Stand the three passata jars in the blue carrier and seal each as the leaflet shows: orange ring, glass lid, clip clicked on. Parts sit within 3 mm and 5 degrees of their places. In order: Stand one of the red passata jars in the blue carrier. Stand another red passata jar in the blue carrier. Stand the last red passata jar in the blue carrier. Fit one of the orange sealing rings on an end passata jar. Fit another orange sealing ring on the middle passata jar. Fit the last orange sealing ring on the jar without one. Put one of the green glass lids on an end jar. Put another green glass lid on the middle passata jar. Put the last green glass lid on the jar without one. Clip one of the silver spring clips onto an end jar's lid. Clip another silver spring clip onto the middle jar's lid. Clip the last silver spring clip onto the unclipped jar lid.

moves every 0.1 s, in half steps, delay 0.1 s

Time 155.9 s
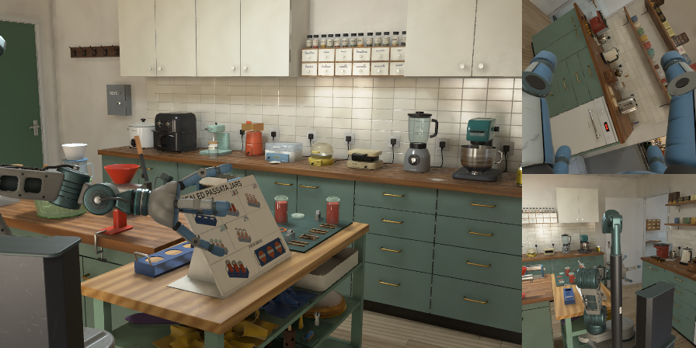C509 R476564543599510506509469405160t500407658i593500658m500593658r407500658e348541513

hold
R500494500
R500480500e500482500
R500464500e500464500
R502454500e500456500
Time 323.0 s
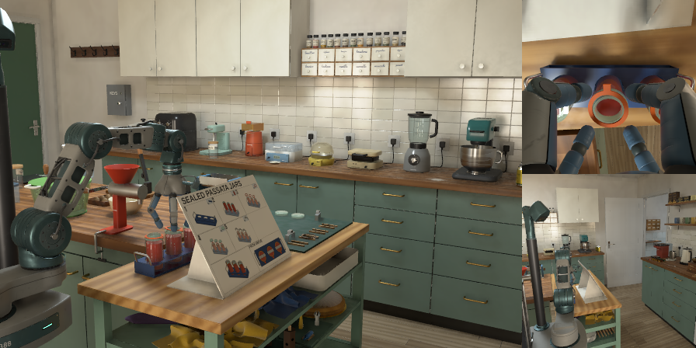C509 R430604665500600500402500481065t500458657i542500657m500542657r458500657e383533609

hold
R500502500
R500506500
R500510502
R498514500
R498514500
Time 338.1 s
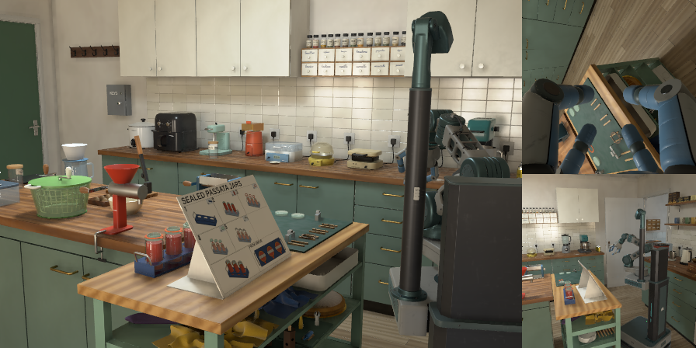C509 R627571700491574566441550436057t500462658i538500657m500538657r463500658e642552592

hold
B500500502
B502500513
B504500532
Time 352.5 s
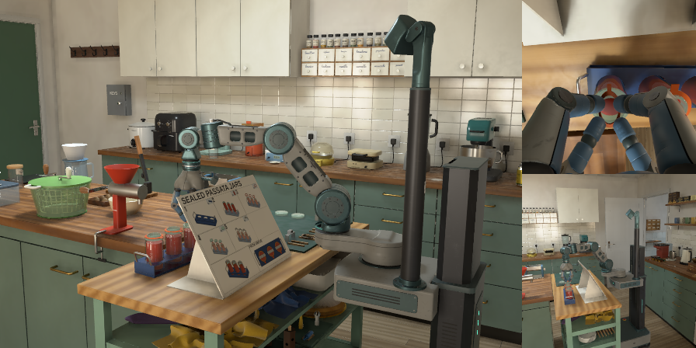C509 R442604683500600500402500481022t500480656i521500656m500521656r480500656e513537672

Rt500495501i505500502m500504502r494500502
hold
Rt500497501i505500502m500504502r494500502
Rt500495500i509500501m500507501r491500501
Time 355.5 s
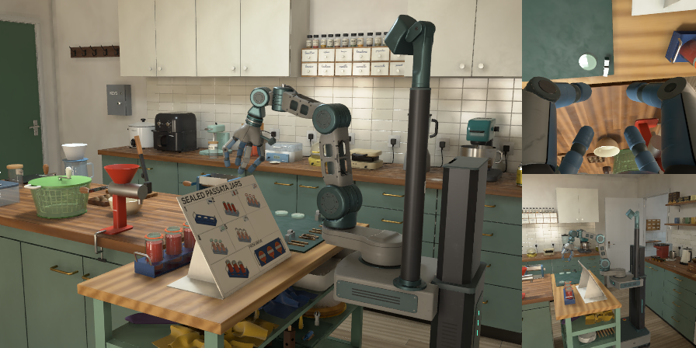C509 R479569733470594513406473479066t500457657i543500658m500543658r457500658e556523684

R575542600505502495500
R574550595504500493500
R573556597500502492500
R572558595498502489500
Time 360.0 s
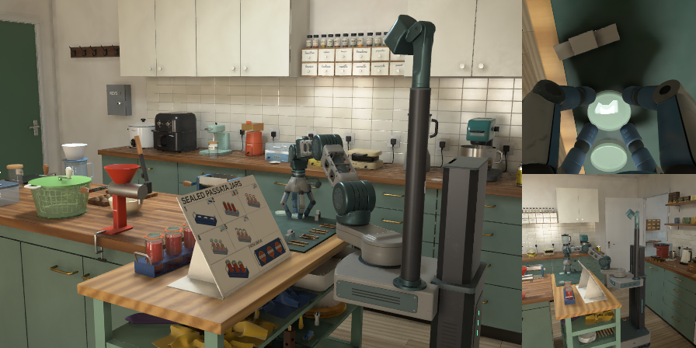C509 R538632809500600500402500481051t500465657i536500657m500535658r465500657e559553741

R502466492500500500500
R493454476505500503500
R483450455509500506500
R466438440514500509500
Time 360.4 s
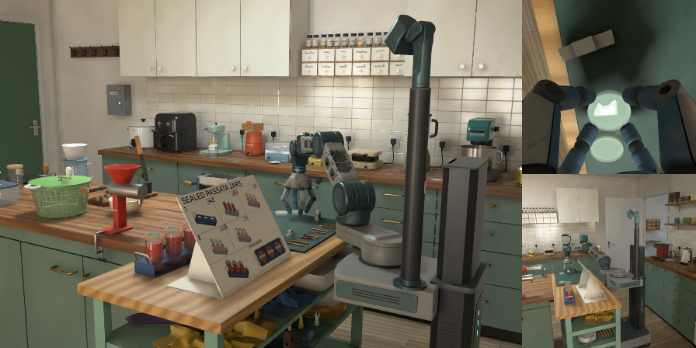C509 R538626807499600502402500481051t500465657i536500657m500535658r466500657e560548737

R450430428520500512500
R441428422521500515500
R437430421521500517500
R432432424519498516500
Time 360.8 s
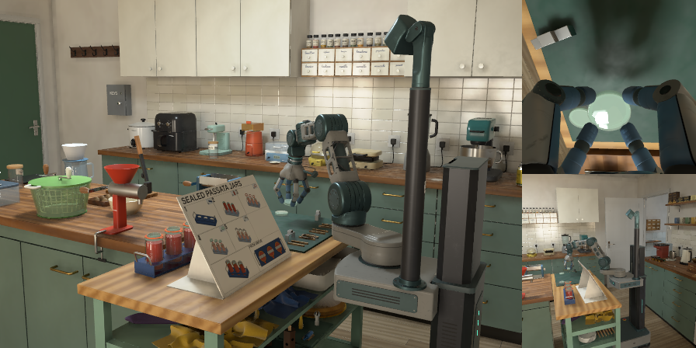C509 R528612793490598516402494481051t500465657i536500657m500535658r466500657e559532717

R428434423517498514500
R425438423514500513500
R421440422512500513500
R416442423508498512500
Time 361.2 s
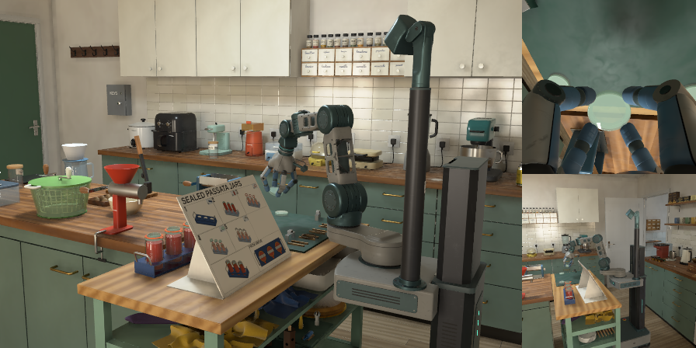C509 R512598777479593529403485479051t500465657i536500657m500535658r466500657e559524695

R412446424506498511500
R408450423502498511500
R406454421498498510500
R407462419495498505500
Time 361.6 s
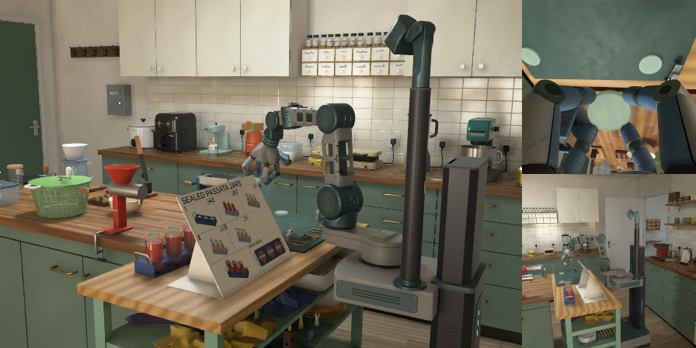C509 R493586760471590534405478477051t500465657i536500657m500535658r466500657e557523682

R408468415493498503500
R409478411492498500500
R414484406488498497500
R419496401487498493500
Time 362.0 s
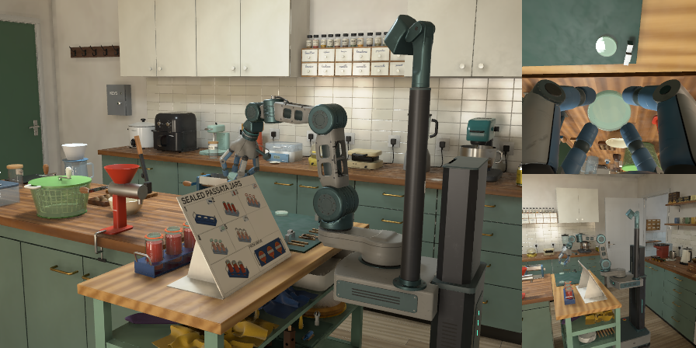C509 R473579742469590529406475477051t500465657i536500657m500535658r466500657e550523678

R425504400486498489500i492499498m501492497r507499498
R434514396484498486500
R443524396483500482500
R449534395484500480500
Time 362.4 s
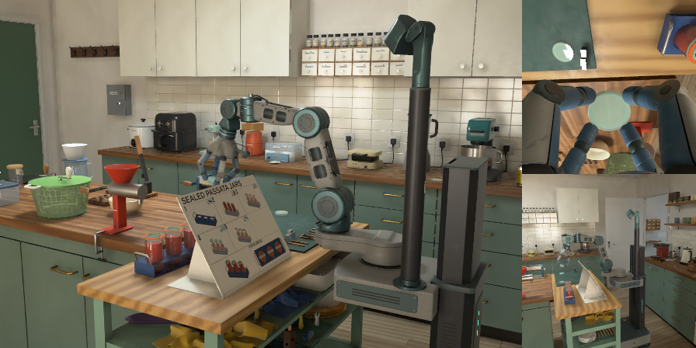C509 R457579720475595519404480479051t500465657i536500657m500535657r465500657e536526674

R453542396484500480500
R460548401484500480500
R464552409486498481500
R470556422489498483500
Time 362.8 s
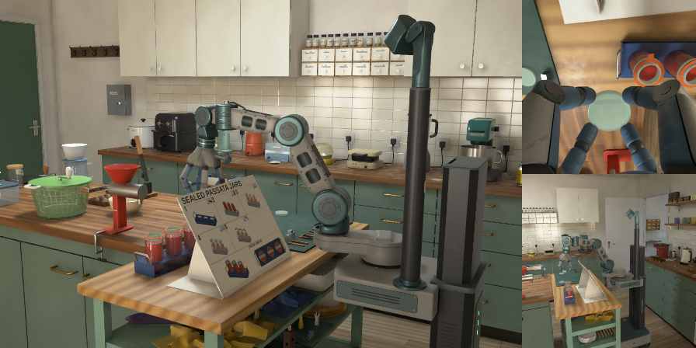C509 R447588697490599507402492481051t500465657i536500657m500535657r465500657e520532669

R475552437490500488500
R484540462493500492500
R490528481
R493516492
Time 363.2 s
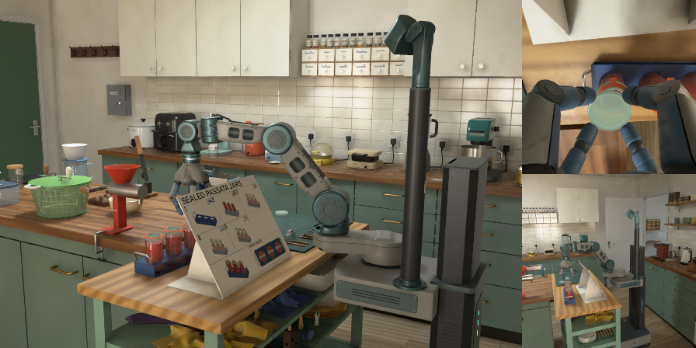C509 R442599683501600501402501481051t500465657i536500657m500535657r465500657e512537667

hold
hold
hold
hold
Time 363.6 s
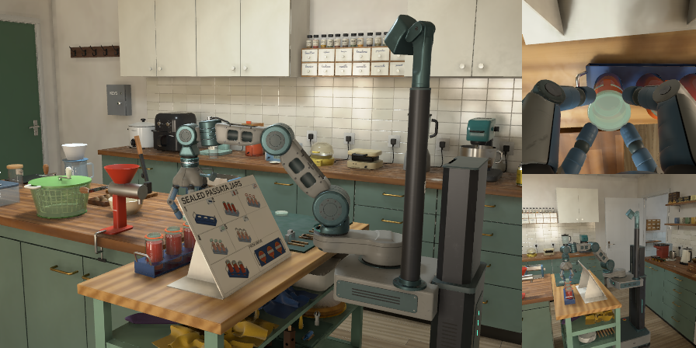C509 R441601682500600500402500480051t500465657i536500657m500535657r465500657e511538667

hold
R502504502
R502508502
R502514502
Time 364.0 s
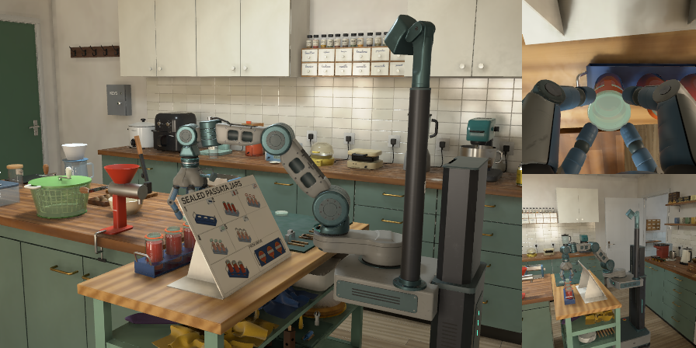C509 R441602683500600500402500481051t500465657i536500657m500535657r465500657e512538667

R500516500
R500514500
R500508500i492499497m501493498r507499498
R500504500i492499497m501493498r507499498
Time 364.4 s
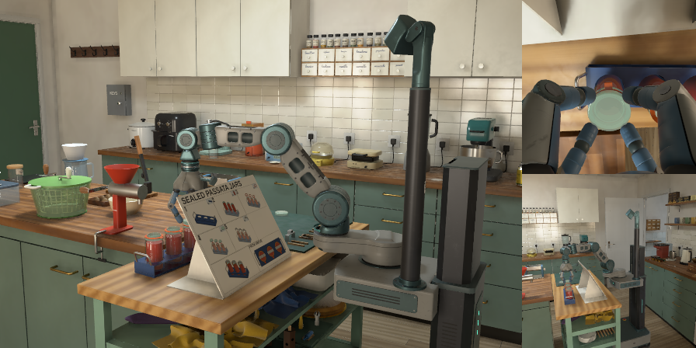C509 R441605683500600500402500481051t500465657i536500657m500535657r465500657e512538668

Ri492499497m501493498r507499498
Ri492499498m501493498r507499498
hold
Rt500504499i494499499m501494499r505499499
Rt500501499i498500499m500498499r502500499
Rt500499500i501500500m500501500r499500500
Rt500497500i503500500m500503500r497500500
Rt500495500i505500500m500505500r495500500
Rt500494500i506500500m500506500r493500500
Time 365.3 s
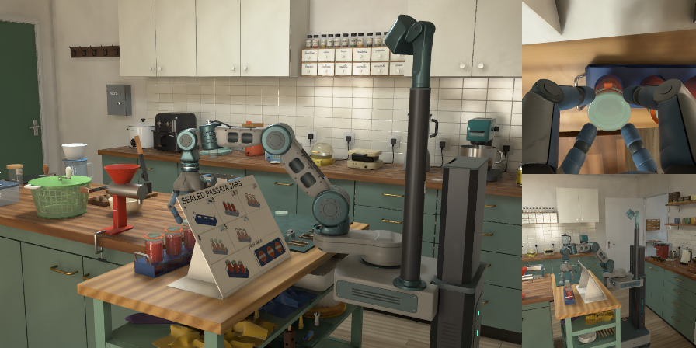C509 R441605683500600500402500481054t500463657i537500657m500537658r464500658e512538668

Rt500496500i503500500m500504500r495500500
hold
hold
hold
R502484500
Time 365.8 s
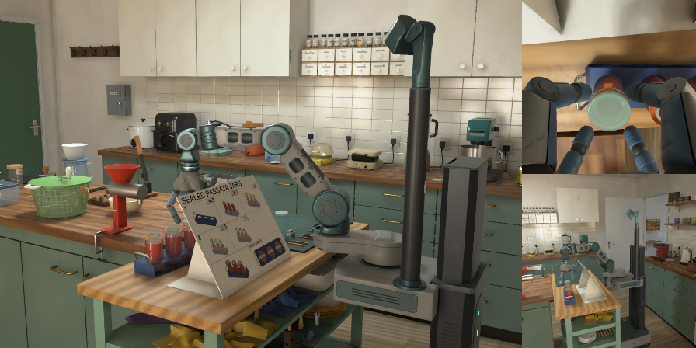C509 R441605683500600500402500481065t500458657i542500657m500542658r458500658e512538668

R504462501i501500500m500501500
R511438498
R520424500500502502500
R536422514502502511500e548466486
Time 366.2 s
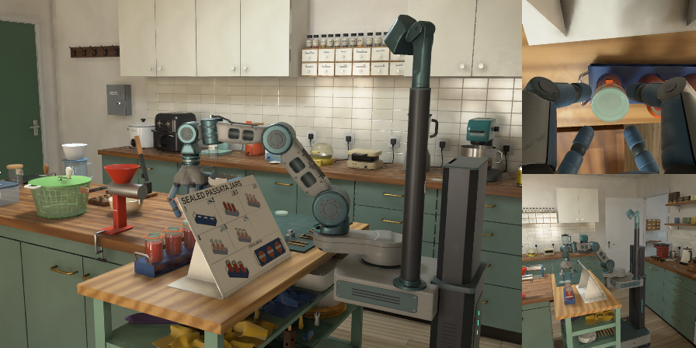C509 R442598683500600500402500481065t500458657i542500658m500542658r458500658e513537667

R548426533506504520500e577450484
R551430548509506526500
R549436568509508533500
R549442578511508535500
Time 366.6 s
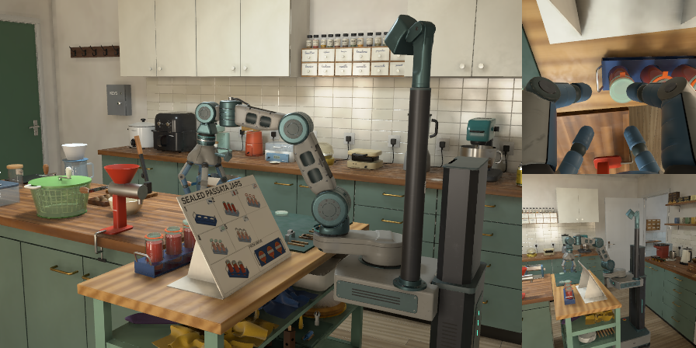C509 R451582688487599504402488483066t500458657i543500658m500543658r458500658e528528665

R551444576511508533500
R555448579510510531500
R558454584509512526500
R567462588508512522500
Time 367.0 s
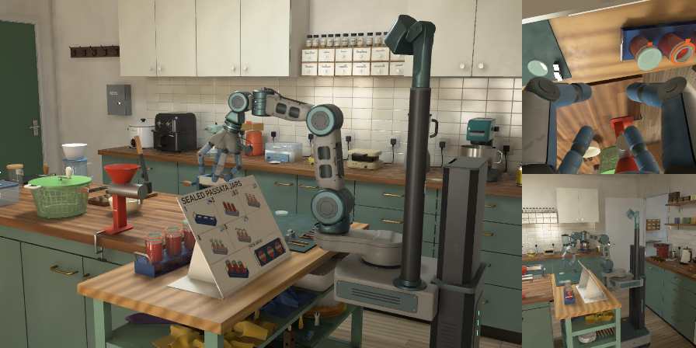C509 R461570705463592514407465487066t500458657i543500658m500543658r458500658e550522666

R573470587509512516500
R582480587508514510500
R584488585507516506500
R584500585508516502500
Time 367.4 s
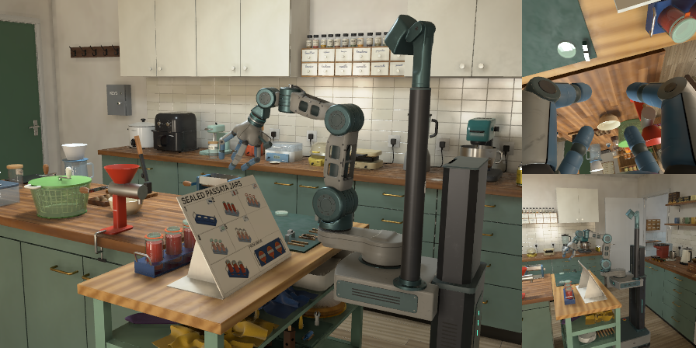C509 R477563724453585524412453493066t500458657i543500658m500543658r458500658e564522667

R586510584510516500500
R585522582513516499500
R581530579513516497500
R577540578515516495500
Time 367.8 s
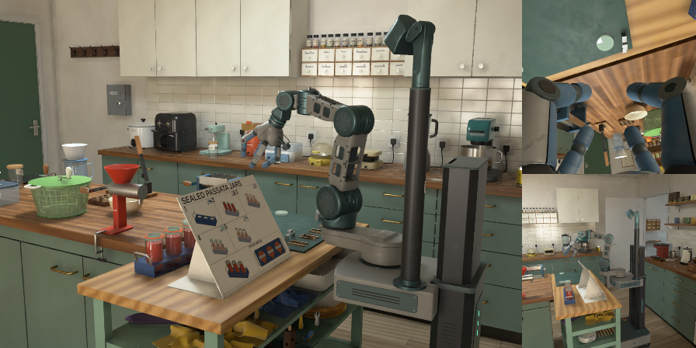C509 R496565743455582535412452500066t500458657i543500658m500543658r457500658e570523666

R576548576517516496500
R572552573517514497500
R567554570517512497500
R557552559515510497500
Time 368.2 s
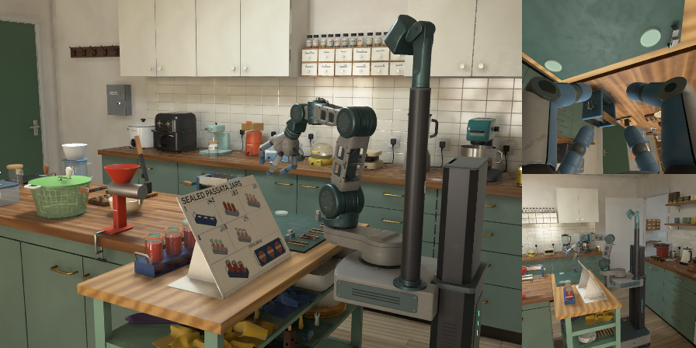C509 R512574759462578549411454504066t500458657i543500658m500543658r457500658e571524664

R545546546511508496500
R532536531507506497500
R520524523504504499500
R508512510
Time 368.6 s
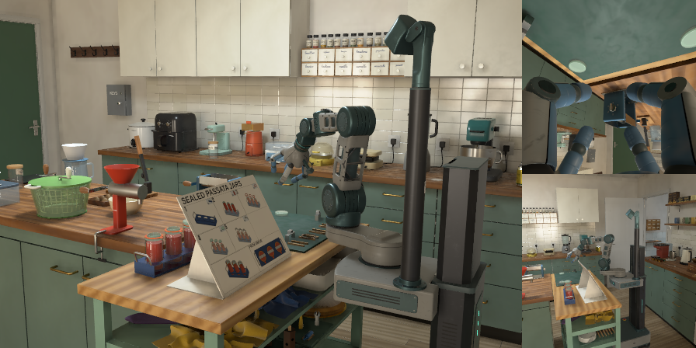C509 R523584770466575557411455506066t500458657i543500658m500543658r457500658e571524667

R502504502
hold
hold
B498500503
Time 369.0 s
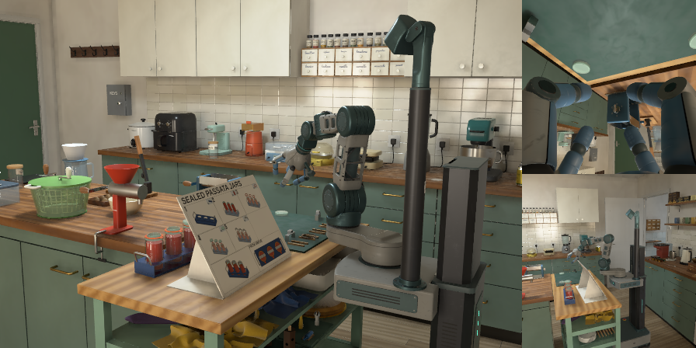C509 R524586771467574558411455506066t500458657i543500658m500543658r457500658e571524667

B491500512
B482500525
B473499538
R501498496 B464498549
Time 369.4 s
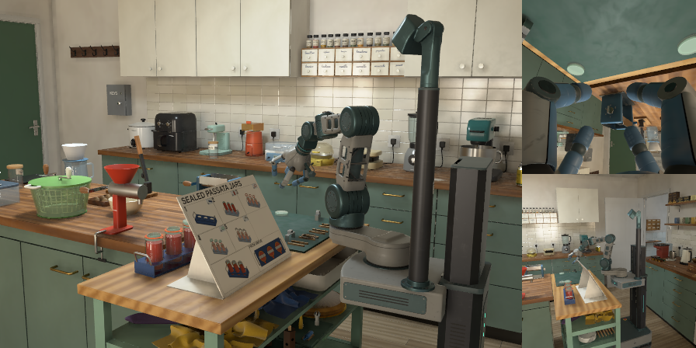C509 R522586764464574556410455501066t500458657i543500658m500543658r457500658e574524664

B457498557
B452497563
R500500500 B448497570
B445496573
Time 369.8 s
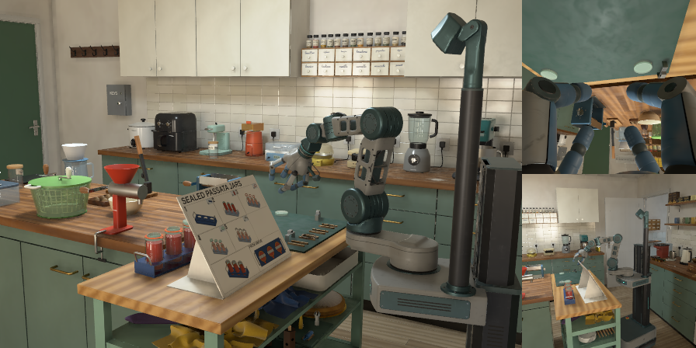C509 R519586742455574550411455487066t500458657i543500658m500543658r457500658e587524650

B444496573
B445496571
B448497567
B452497562
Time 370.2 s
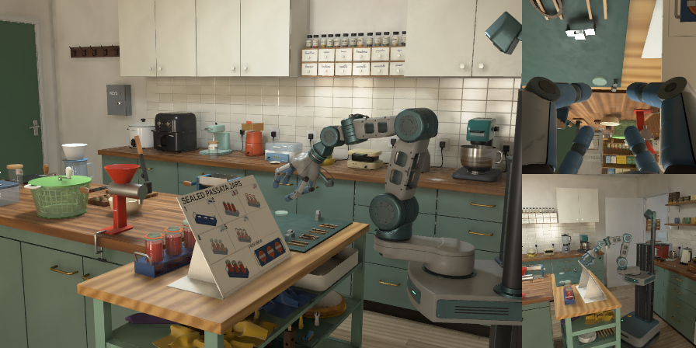C509 R522586705444574537418455465066t500458657i543500658m500543658r457500658e609524636

B458498555
B466498545
B474499534
R498502502 B482499522
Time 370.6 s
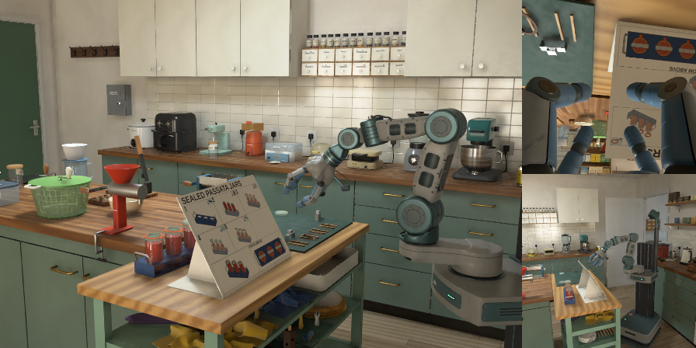C509 R529586683439574527424455452066t500458657i543500658m500543658r457500658e627524628

B492499509
R499502504 B498499497
B500499487
B498500477
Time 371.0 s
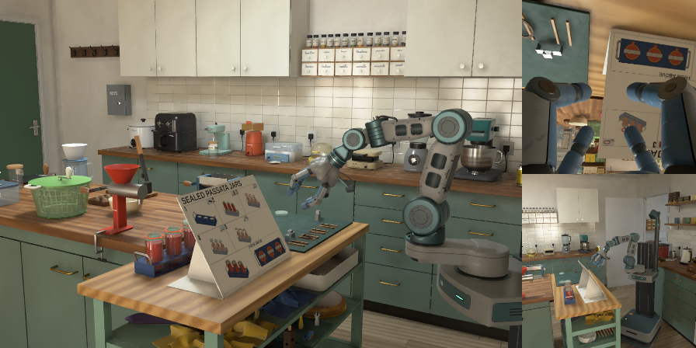C509 R531586682439574526425456451066t500458657i543500658m500543658r457500658e632524627

B497500466
R502498502 B496500456
B495500448
B494500440
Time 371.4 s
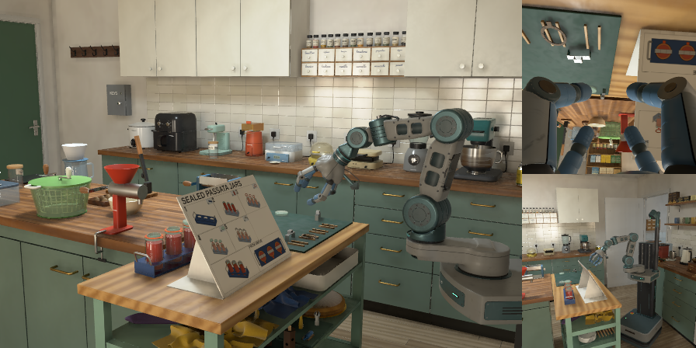C509 R540586698442574533420455460066t500458657i543500658m500543658r457500658e633524632

B494500433
B493500428
R502500502 B493500425
B492500422
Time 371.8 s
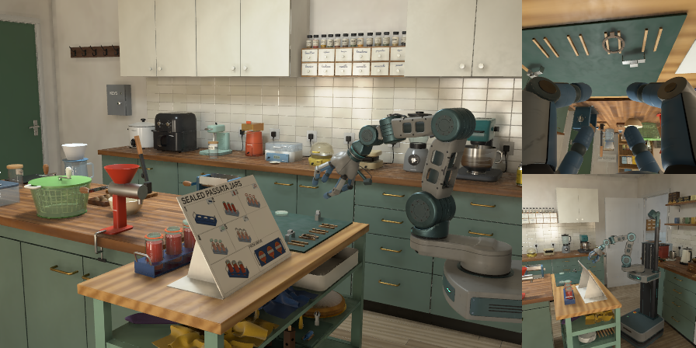C509 R557586721449574543414455475066t500458657i543500658m500543658r457500658e637524640

B492500421
R500500500 B492500421
B493500423
B493500427
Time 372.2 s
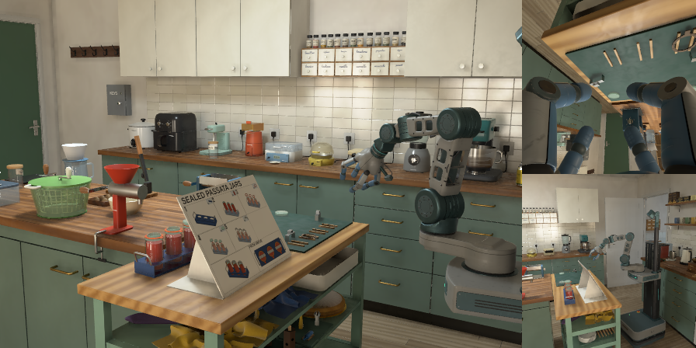C509 R590586750462574555411455498066t500458657i543500658m500543658r457500658e644524649

B493500433
B494500440
B495500447
R498500500 B495500456
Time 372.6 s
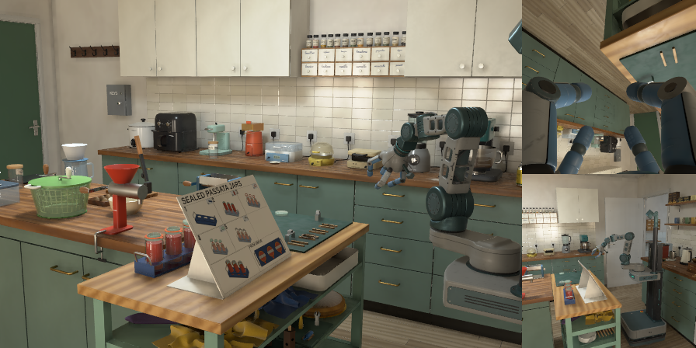C509 R618586764473574561412455516066t500458657i543500658m500543658r457500658e652524655

R498500498 B496500466
R498500498 B497500477
B499500488
R496500499
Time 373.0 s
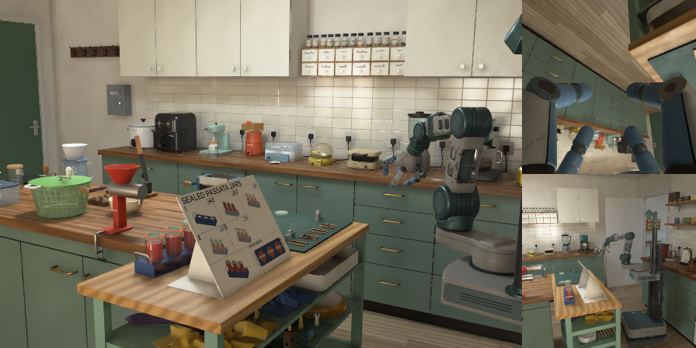C509 R632586769479574563414455524066t500458657i543500658m500543658r457500658e656524658

hold
hold
hold
hold
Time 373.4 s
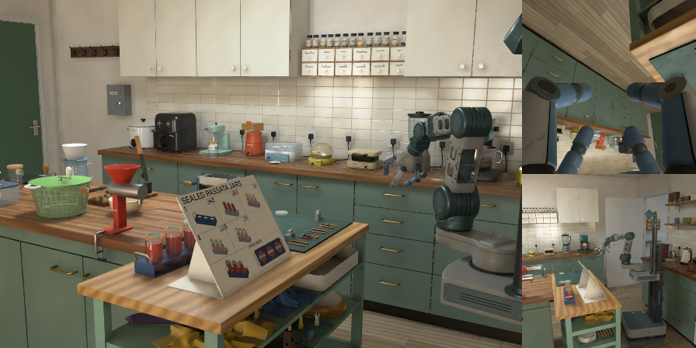C509 R632586769479574564414455524066t500458657i543500658m500543658r457500658e656524658

B502500500
B510500503
B521500508
B532500514
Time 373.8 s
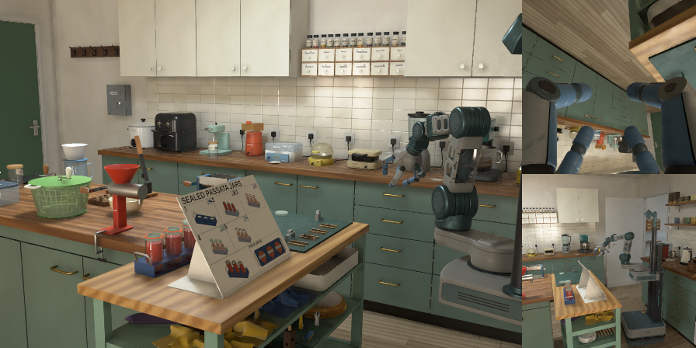C509 R630585771479574564414455524066t500458657i543500658m500543658r457500658e655524659

B542501519
B551501522
B557502522
B561502523
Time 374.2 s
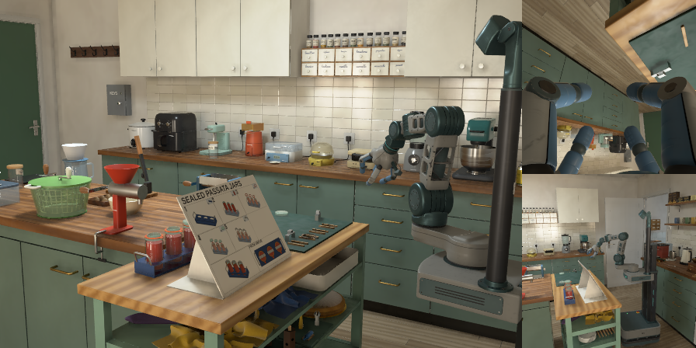C509 R610586779476574563413455520066t500458657i543500658m500543658r457500658e640524669

R498500500 B564502523
B564502522
B561502522
B557502520
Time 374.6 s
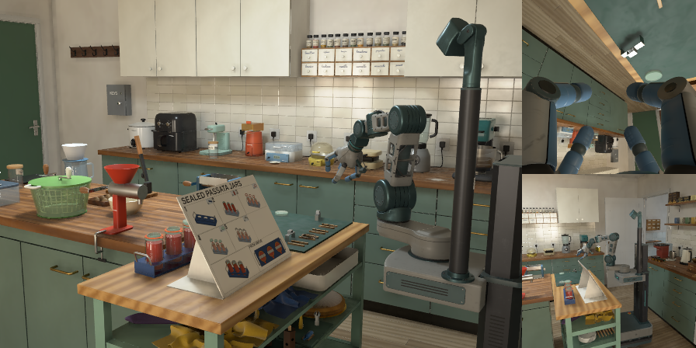C509 R578586792472574561412455514066t500458657i543500658m500543658r457500658e615524684

B551501516
R502500500 B542501513
B532501510
B521501507
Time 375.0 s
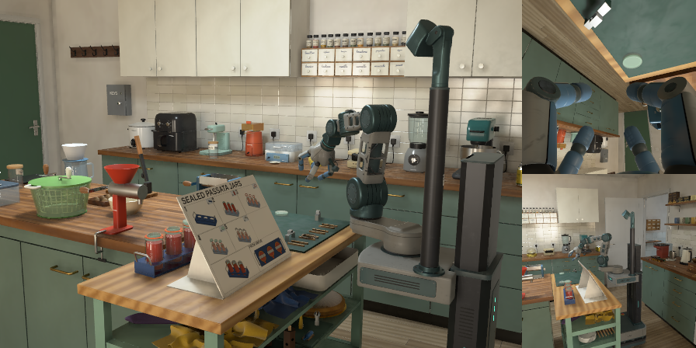C509 R549586800469575559411456509066t500458657i543500658m500543658r457500658e595524694

B510500501
hold
hold
hold
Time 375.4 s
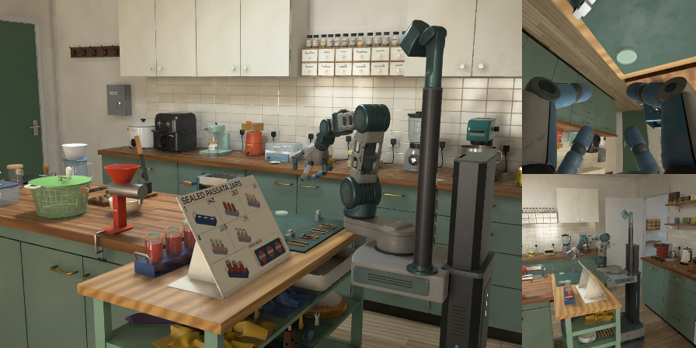C509 R545586802468574559411455508066t500458657i543500658m500543658r457500658e590524697

hold
R498496502496500499500
R495492505493500496500
R483494515481502492500
